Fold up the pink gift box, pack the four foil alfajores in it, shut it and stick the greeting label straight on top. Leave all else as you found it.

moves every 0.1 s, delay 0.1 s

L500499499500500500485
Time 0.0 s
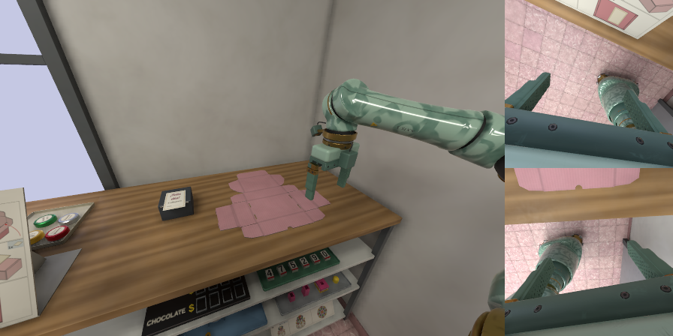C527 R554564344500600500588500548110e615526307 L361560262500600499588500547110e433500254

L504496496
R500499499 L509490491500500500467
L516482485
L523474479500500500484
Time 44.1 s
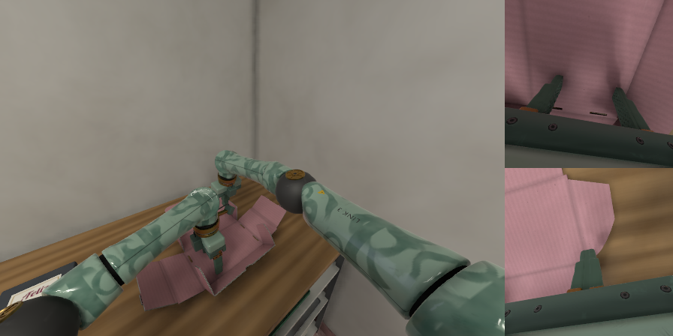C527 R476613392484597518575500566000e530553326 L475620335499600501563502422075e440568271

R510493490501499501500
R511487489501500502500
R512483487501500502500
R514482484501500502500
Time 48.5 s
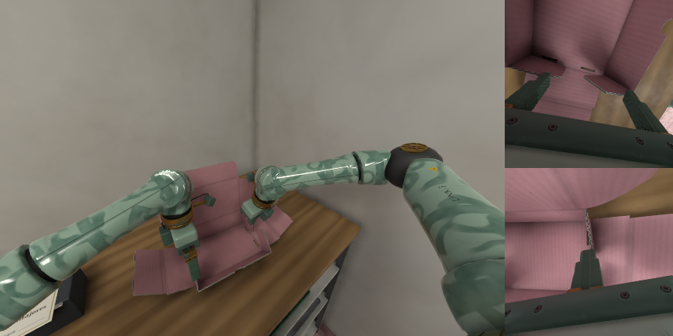C527 R504608361474592528574500567000e586538328 L463604325502600497557496418110e422561266

L495506507499499500475
L493509508502499502500
L493511508505500504494
L494512506506500504500
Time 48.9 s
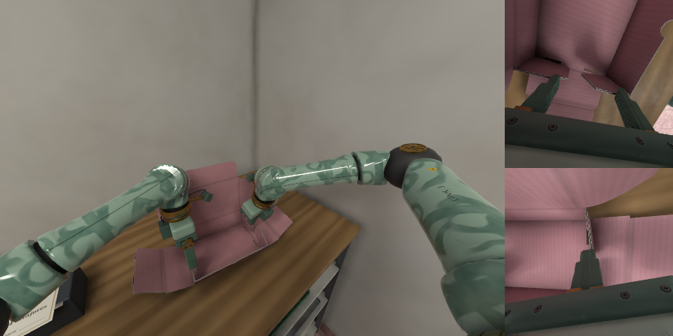C527 R504608361474592528574500567000e586539328 L461604328504600495557493418078e425560268

L496513503505500504500
hold
hold
L494511505503505503505
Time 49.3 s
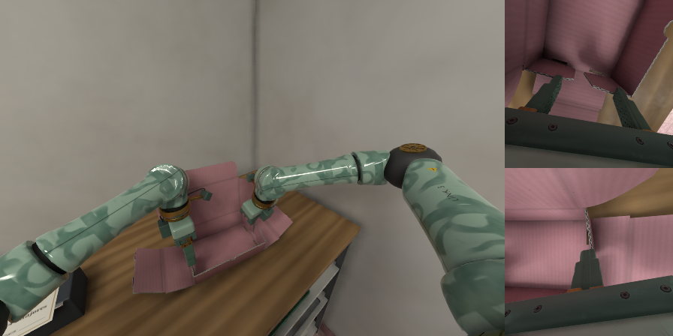C527 R504608361474592528574500567000e586539328 L460604330503600498557497418077e425560268

L490509510503509503492
L491510510
L495510508
L496510505502501502500
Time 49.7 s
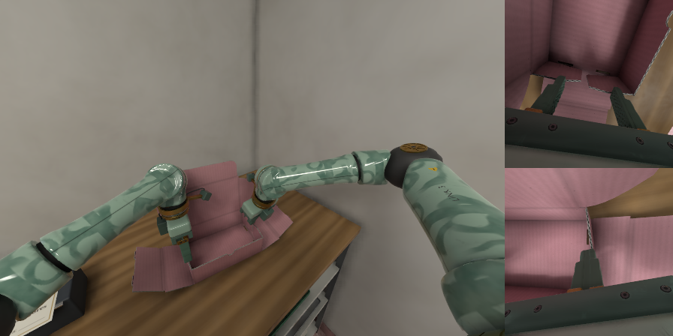C527 R504608361474592529574500567000e586539328 L458604333501600499550499414069e426561269

hold
hold
hold
hold
hold
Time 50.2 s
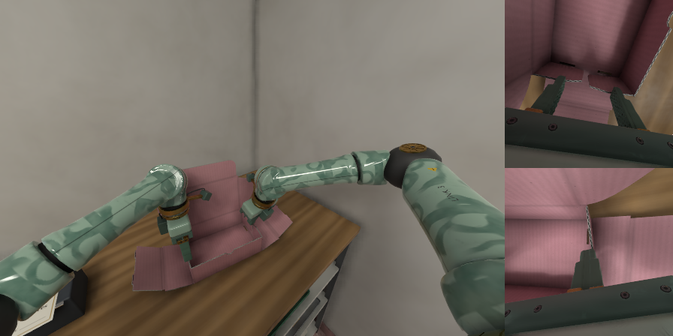C527 R504608361474592529574500567000e585539329 L458605333500600501550501413068e426561269

R501492499500500500510 L498509501
R504481497499501499517 L499509500
R513472500497502498500
R523471505493503497495
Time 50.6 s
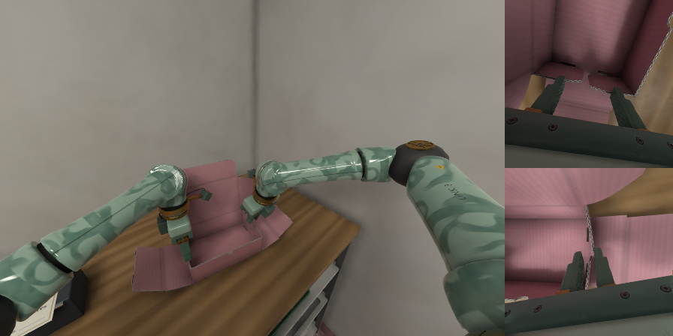C527 R505602360475593528575500567017e587537328 L458604333500600501550501413069e426561268

R533481515490505496500
R540493523487507495496
R543499527486508494500
R543500527486508493495e499497500
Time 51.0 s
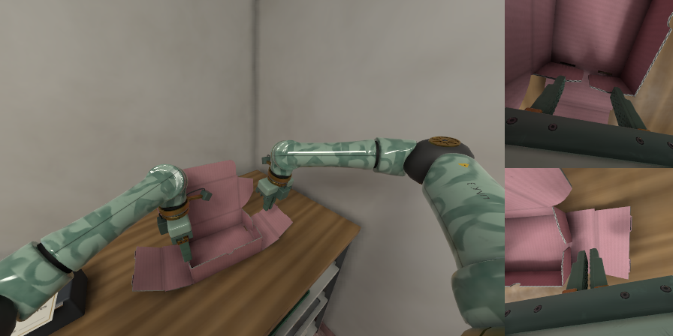C527 R520596367482597515580505560006e593534325 L458604333500600501550501413069e426561268

R543503526486508493500e493497503
R539508525487508494500
R526524517491505497500
R511539507494502500500
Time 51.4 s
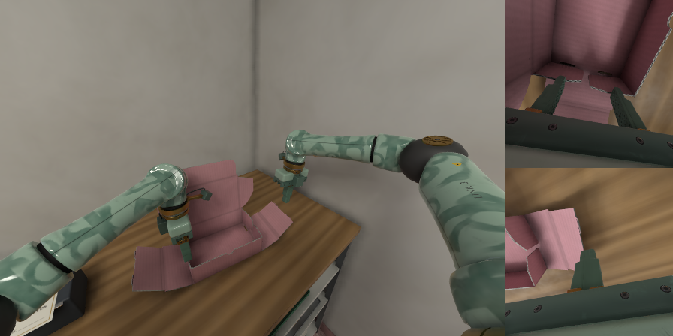C527 R537598377491600498587509549000e591534325 L458604333500600501550501413069e426561268

R502539502497501502500
R499529501499500502500
R499516501500500502500
hold
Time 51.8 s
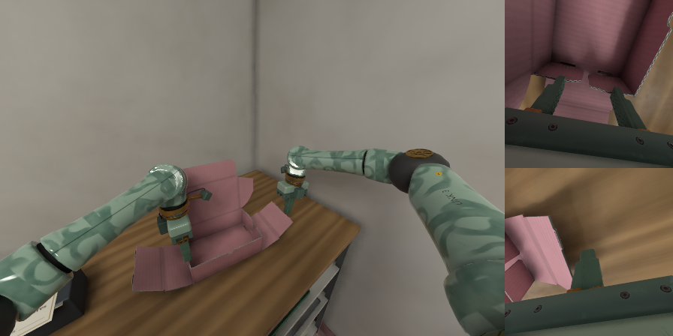C527 R538612378488599493587514548000e589541327 L458604333500600501550501413069e426561268

hold
hold
R498507499
R494510497
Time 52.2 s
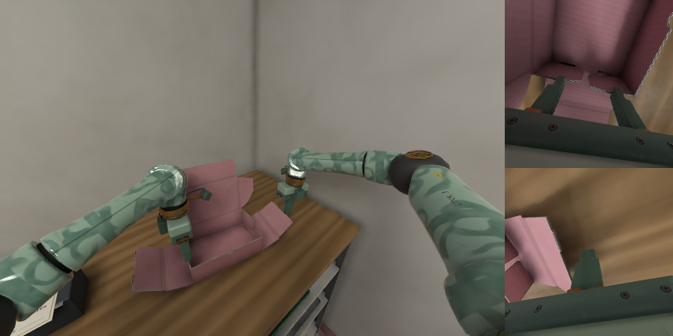C527 R538613378487599493587514548000e590542327 L458604333500600501550501413069e426561268

R483498491499501501500
R472482486498501504500
R469474485497500507500
R469474485496500510510e500491499
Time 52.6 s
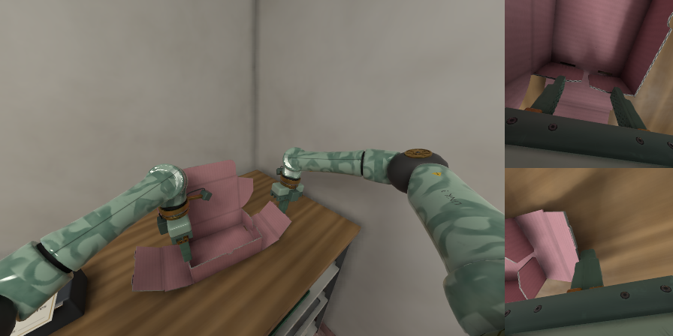C527 R530609373484598492586518547000e589541328 L458604333500600501550501413069e426561268

R469477486498501512508e505493497
R470480487500502513540e508496496
R474485489501503514500e511500495 Le502508499
R477490492502503514540
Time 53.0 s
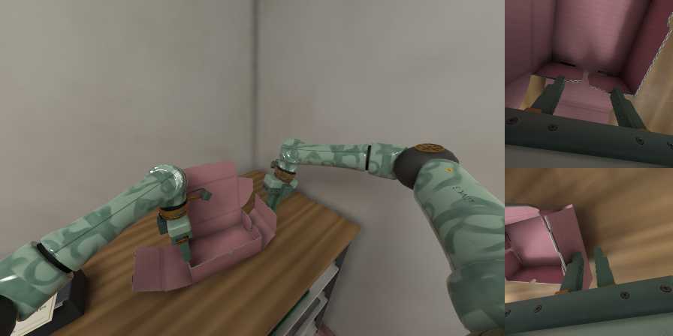C527 R518599367467594491583533545033e590538327 L457605333500600501550501413069e426561269

R482495494503503512530
R483499494504503510523
R484504495505504509500
R484508494504504509500
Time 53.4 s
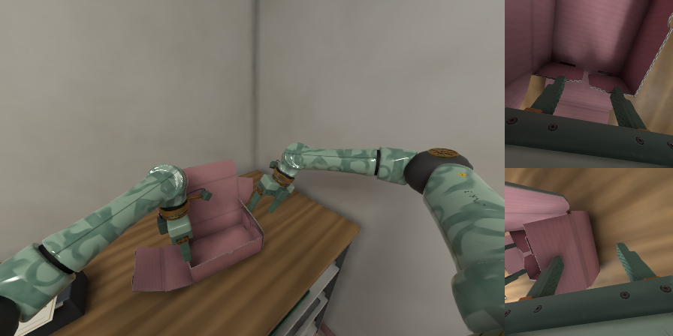C527 R511598364452588498579544543080e595540324 L458604333500600501550501413069e426562268

R485512494503504509500 L499509499
R485514494503504508492
R486515495504503506500
R487516495505503504488
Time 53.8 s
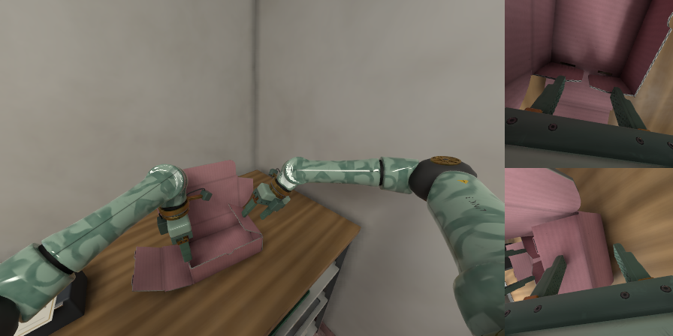C527 R505602362442581506575552541072e598543323 L458604333500600501550501413069e426562268

R488514495506503498500
R490514495508502492495
R491514496510501489500
R493516498511501489493e479490509
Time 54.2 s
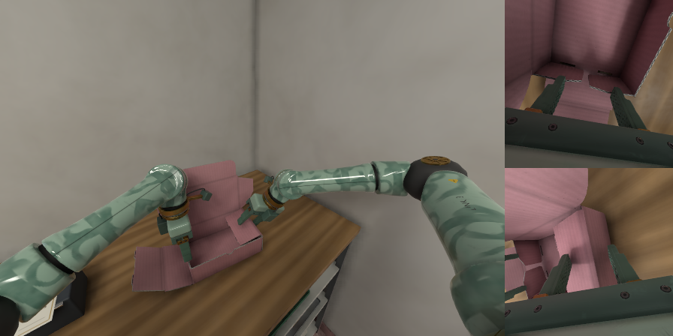C527 R500608359445582516579544543055e596544325 L458604333500600501550501413069e426562268

R496516500511501488500e478493509
R499516501510501487488e480497508
R501515503509501487500e481497507
R501513502508500488490
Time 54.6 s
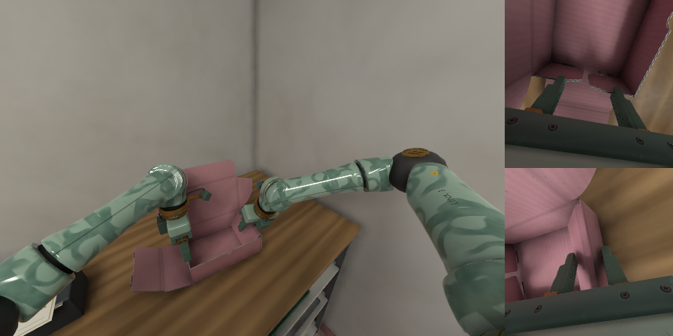C527 R499613359461586531586522547037e588541328 L457604333500600501550501413069e426562268

R503509504507500489486
R503506503506500491490
R505504505506500493490
R507503506504500495490
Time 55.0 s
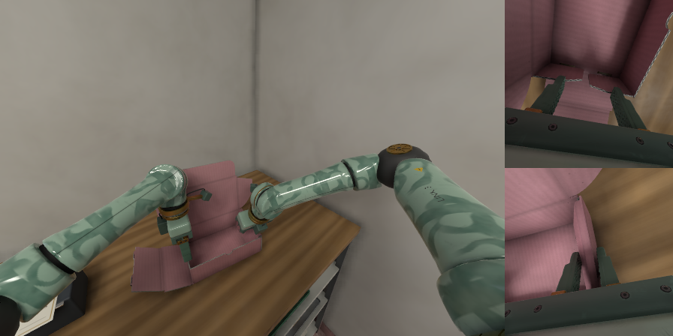C527 R501615360473587541588505548023e582539330 L458605333500600501550501413069e427562269

R506504506503500496490
R506504506503500497490
R505505506507501499490
R503508506511501501491
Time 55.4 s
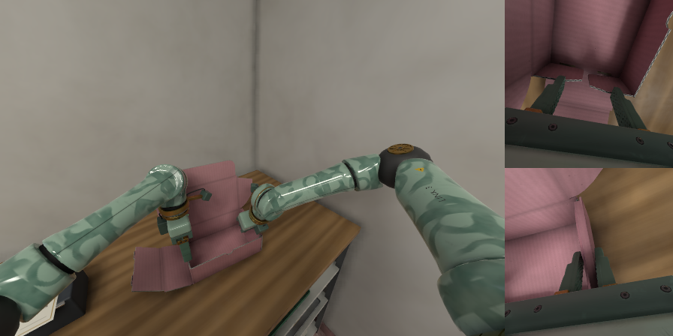C527 R501614361472586544587503548018e582539330 L457605333500600501550501413069e427562269

R502510507513501503500
R501512507512500503493
R501515506508500501493
R501517504502501500500
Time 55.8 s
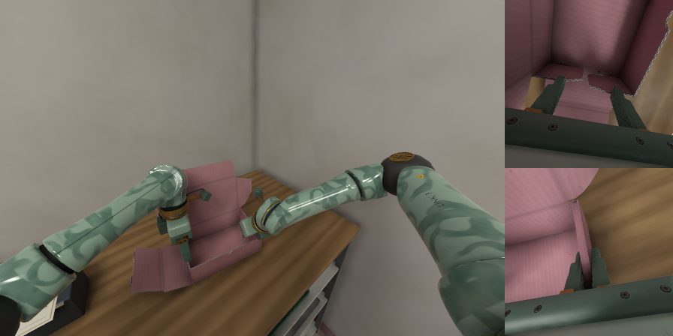C527 R501614362467575558587500549009e585544330 L457605333500600500550500413069e427562269

R501519503
R501520503
R501521503499501499509
hold
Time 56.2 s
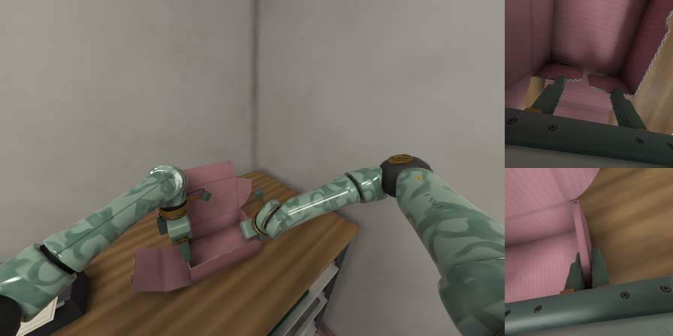C526 R501615363467573559587500549010e585545330 L457605334500600500550500413069e427562269

hold
hold
R500512505501501501500
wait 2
R500510503 L501502499500500500485
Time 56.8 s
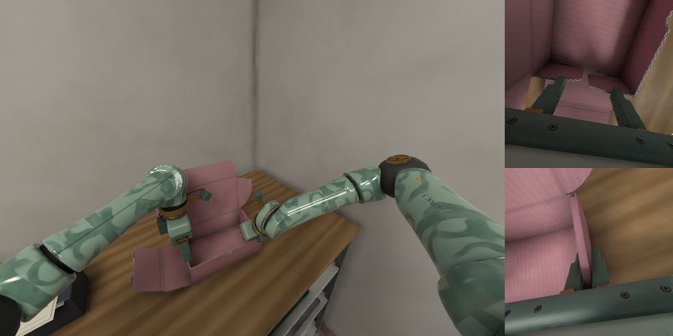C526 R502617362468575557587500549010e584545330 L457605333500600500550500413068e427562269

R499508502 L502495496500499500460
L499483492501495501469
L495475489500488500487
L483480487500477499500
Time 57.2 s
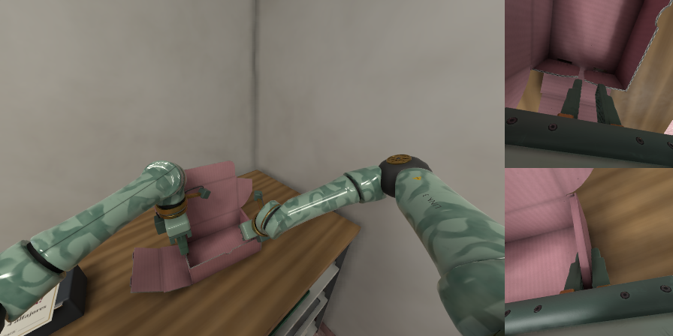C527 R502617361468576557587500549010e585545329 L457600330500600501554501416015e424560268

L473491487500468499497
L468497487499463499500
R500507502 L468499487499462498497
L468500487499462498500e472495481
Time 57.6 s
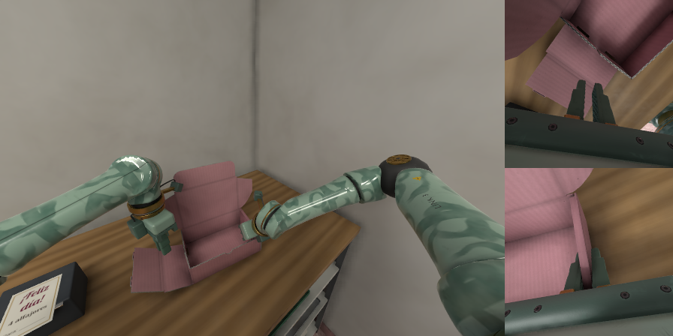C527 R502617361468576557587500549010e585545329 L447596324501600502586500450008e412554262

L468499487499462498500e474496481
Re497503501 L468499488498462498500
L468500488498462498492
L468502488498462497500
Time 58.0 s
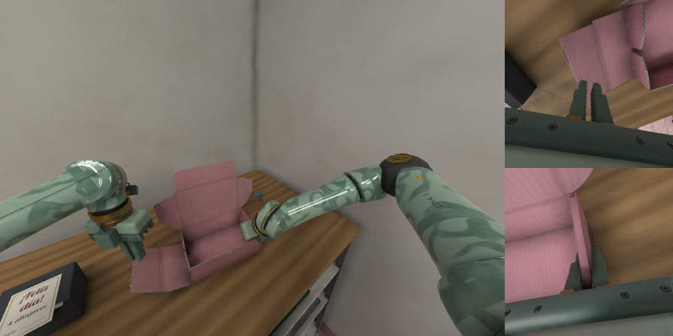C527 R502617361468576557587500549010e585545329 L433595319504600503600496504000e401552254

L470508488499465497500
L479523492500474496500
L490538497501485495500
L498539500501494495500
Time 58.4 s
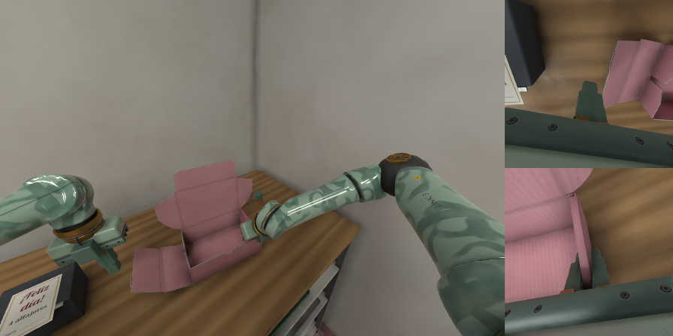C527 R502617361468576557587500549010e585544329 L423602314509599505588490547000e393552245

L501529501501498497500
L501515501
hold
hold
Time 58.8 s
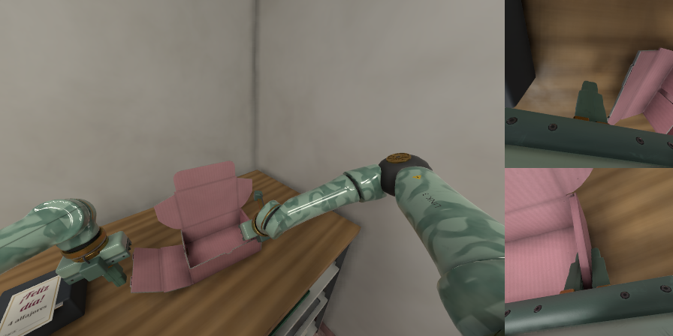C527 R502617361468576557587500549010e584544329 L423612315512599507586486550000e392560243

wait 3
L499501501
L499502502
hold
hold
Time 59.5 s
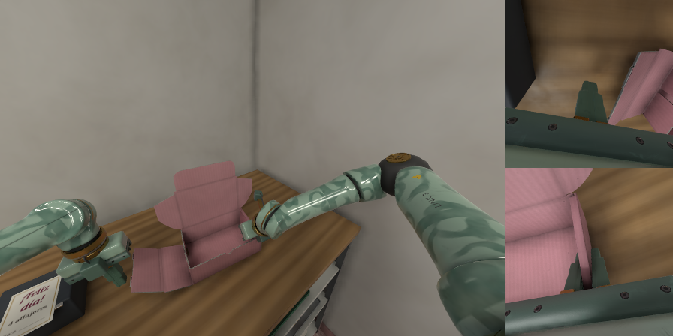C527 R502617361468576557587500549010e584544329 L423612315512599507586486549000e392560243

L500500500
L502499502500500499500
L514496510501501498500
L527491517502501496500
L531483519505500494500
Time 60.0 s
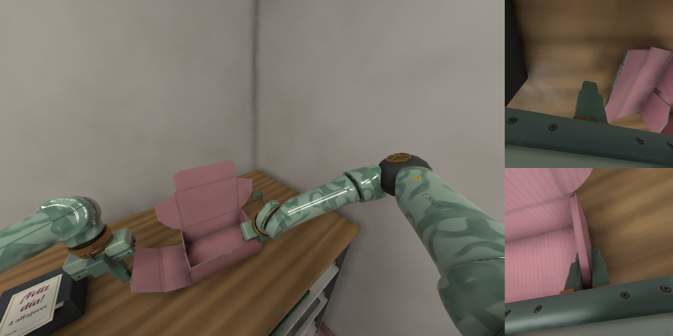C527 R502617361468576557587500549010e585544329 L427611318514599508586484548000e394560244

L529477518507499492510
L529478518509499492508
L528480517511498493531
L524485515512497494500
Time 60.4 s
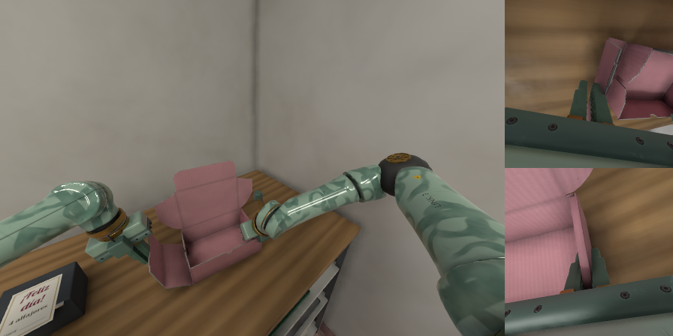C527 R502617362468576557588500548010e584544329 L438601325524595519583470547005e397558249

L519492513512497495540
L515496512511496497530
L514499510511496498523
L514504510511496498500
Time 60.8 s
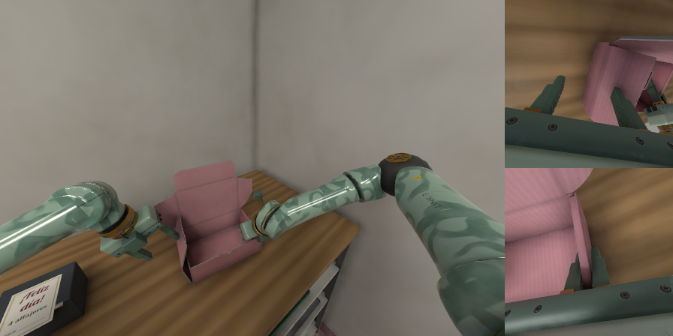C527 R502617361468576557587500548010e585544329 L447598330527589536579458545080e397561248

L513509510510496498500e502519497
L513513510509496498500e504521498
L513515509508496499492
L512515508507496500500
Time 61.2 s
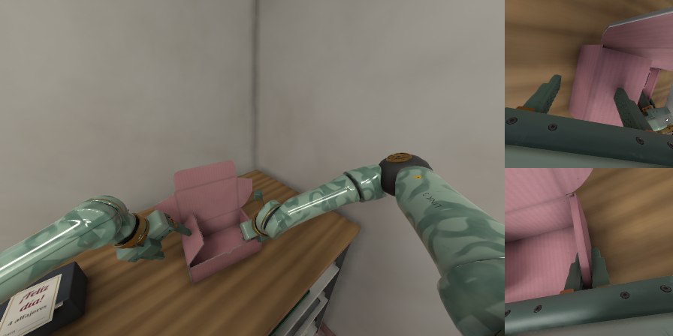C527 R502616361468576557588500548010e585544329 L452601334527582550575449543080e398567247

L512516508506497502481
L511516508502498507500
L509515507498498512495
L508514506496498515500
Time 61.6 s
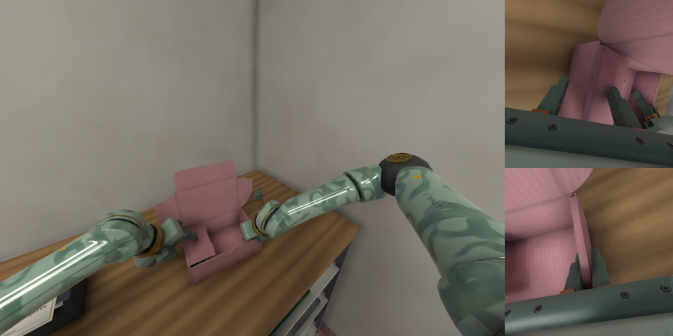C527 R502616361468576557588500548010e585544329 L457606337520580557576451543055e401572248

L505516504496498515493
L502516503495499516500
L499515501494500516489
L496512499494500515500
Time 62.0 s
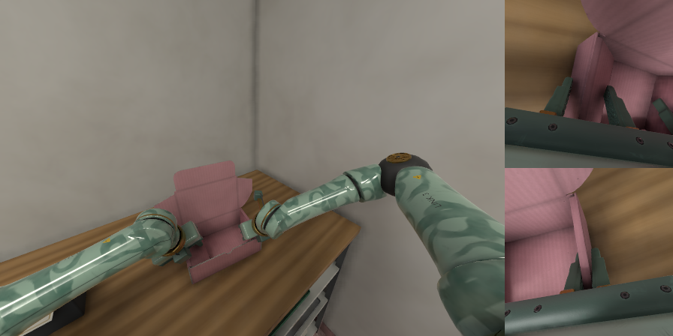C527 R502616361469576557588500548010e585544329 L458612339499586551583472547039e409570256

L497512499495500513490
L494508498495500513486
L495505498496500511490
R499507501 L493504498497500509490
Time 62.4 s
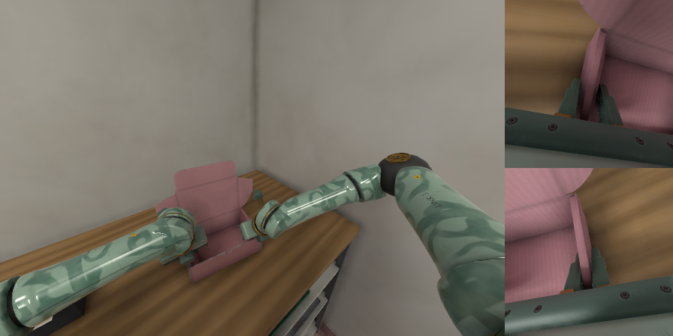C527 R502616361469576557588500548010e584544329 L457614338482587546587492549024e415567261

L492504497498500507490
L491504497498500505490
L492505498499500504490
L494506500503500506490
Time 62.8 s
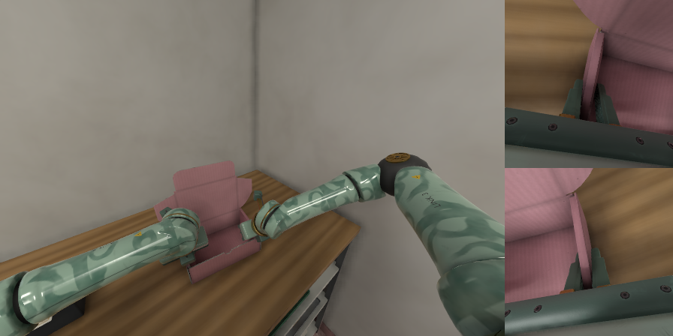C527 R501616361468576557588500548010e584544329 L456614337478586546587496549018e416565263

L494508502507499508500
L494510503510499509500
L495512504510500508494
L495513503506500505494
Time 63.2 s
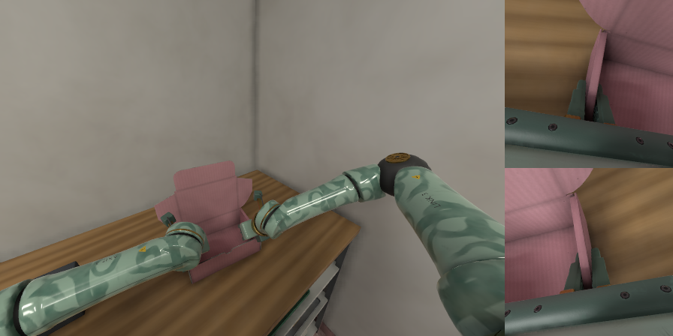C527 R501616362469576557588500548010e584544330 L455614338469577556587499549009e415567262

L496517503502499502497
L497519502
L497519502
L497519502499499500509
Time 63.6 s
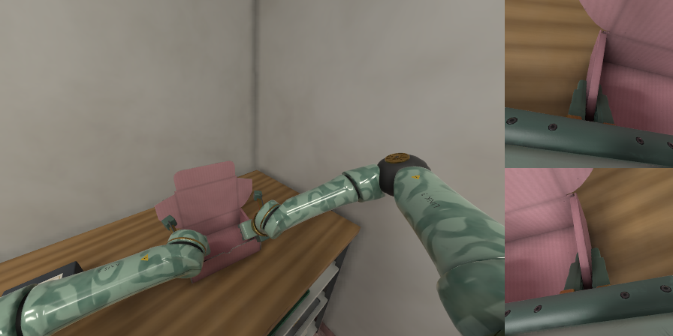C526 R501617362469576557588500548010e584544330 L455615338467574559587500549009e415568262

hold
hold
hold
R498501504500499500512 L496506503500500500512
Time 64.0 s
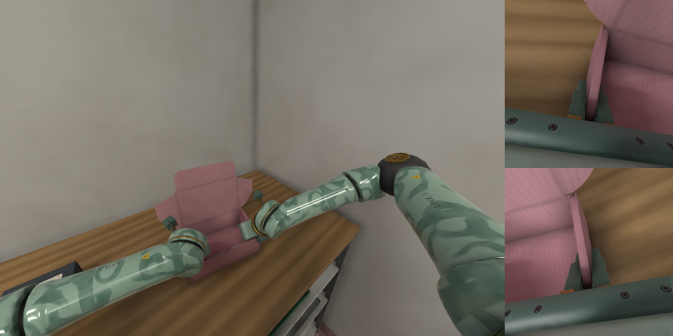C527 R501617362469576557588500548010e584544330 L455616338469576557587500549010e416568262

R496494505497498498520 L496497503497500498520
R498483503493499496500 L498484501495499497500
R503471495489500495510 L503470494492500494510
R509460486484500497500 L509459485490501488500
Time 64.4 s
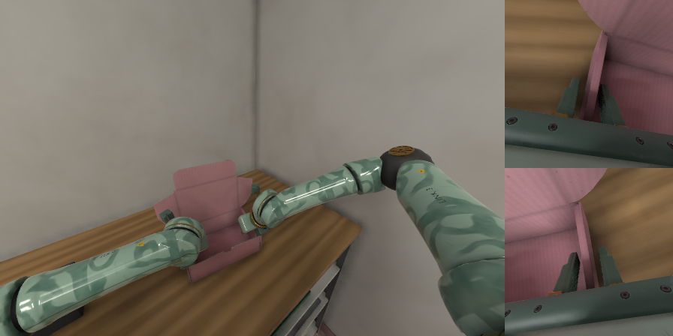C527 R502612361472582550587500549040e584540328 L455612336472582550587500549040e416566261

R511457482480499500500 L511457481489501483500
R507472487485499501500 L507471487493500487500
R502489494 L503489495497500494500
R500499499498500500500
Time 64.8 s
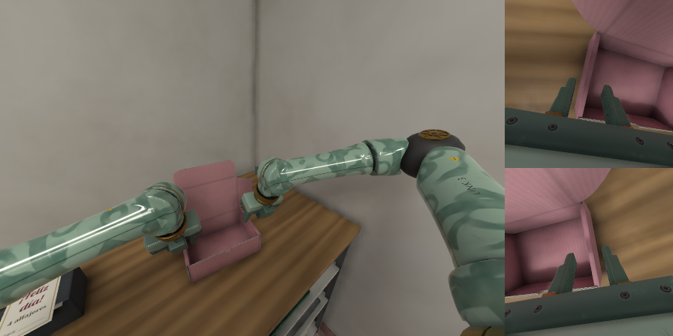C527 R504598356471591531587510549040e589531326 L458598331488591541587490549040e411557261

hold
hold
hold
hold
R500500499 L500500499
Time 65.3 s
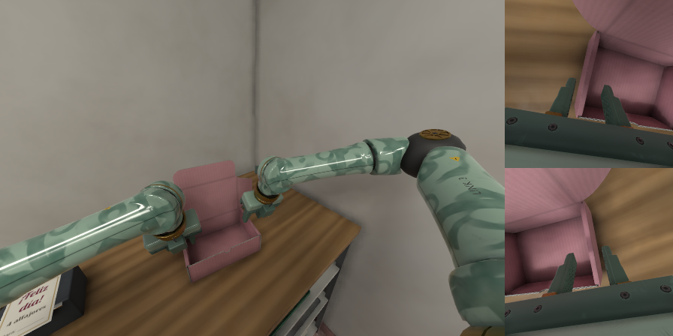C527 R504598356471591531586511549040e589531325 L458598331489591540586489549040e411557261

R501500498 L500500498
hold
hold
hold
R505491499500500499503 L504492493
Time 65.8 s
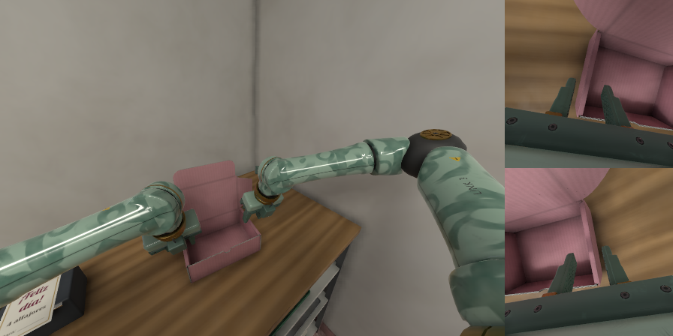C527 R505598355471591531587511549040e589531325 L458598331489591540587489549040e411557260

R512479498500500499505e511489492 L508483484
R520466498 L513473474
R526458498500500499500 L517466468
R528454498 L518463465
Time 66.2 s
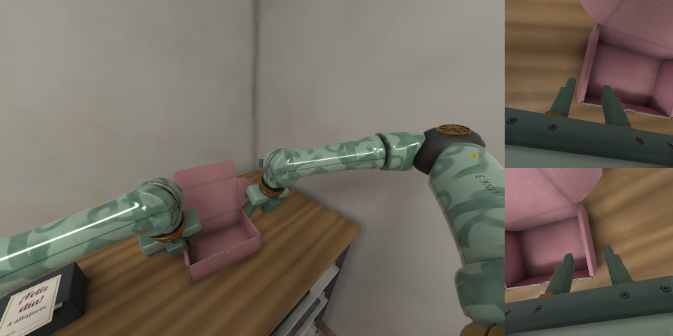C527 R509590355472591531587510549045e594528322 L462592325489591541587489549040e410552260

R527453498500500498505 L518463465
R527453498 L518462465499500501500
R527455498500500498500 L518462464
R523463498 L519462464e510457494
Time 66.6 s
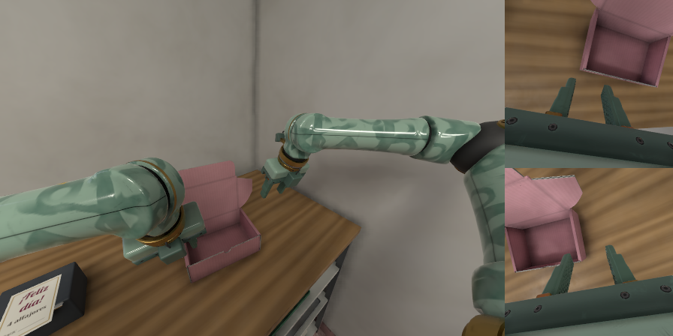C527 R521571355473591531587508549050e604525315 L470576310489591541587489549040e410535259

R516473499 L518463466e510460491
R508485500500500499500e503495495 L515470472e510466492
L510479480e509475493
L506488488e506486496
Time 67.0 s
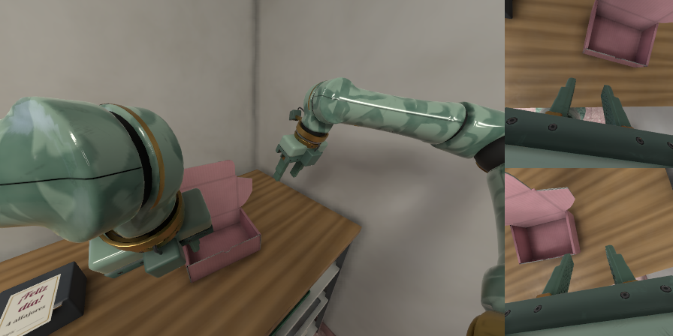C527 R528558354474592531586507550050e608523311 L477561296489591541587489549040e413517255

hold
R500500500
hold
hold
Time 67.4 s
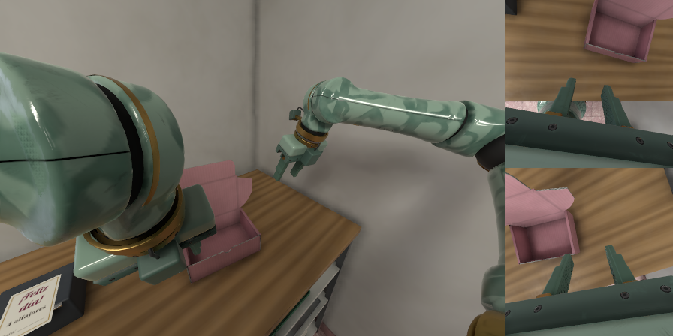C527 R528558354475592531587507550050e608522311 L479558293489591540587489549040e415514254

hold
L500499500
R500499500
hold
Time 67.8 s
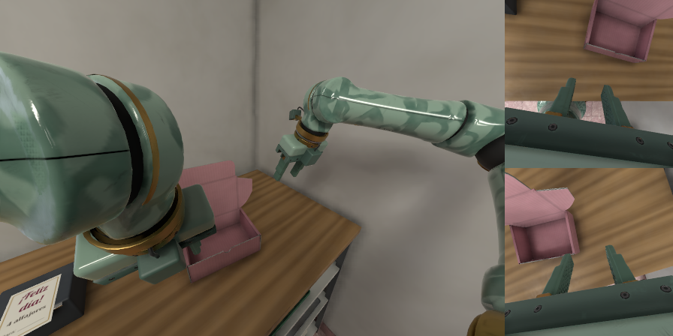C527 R528558354475592531587507550050e608522311 L479558294489591540587489549040e414514254

R500499499
hold
hold
B500503503
B500512513
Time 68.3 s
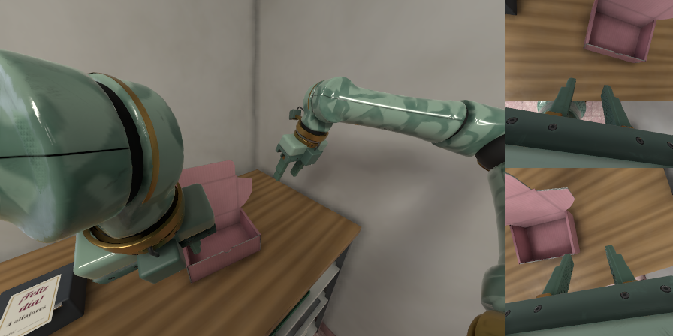C527 R528558354475592531587507550050e608522311 L479558294489591540587489549040e415514254

B500525528
L496499497 B499538542
B498548553
B497555561
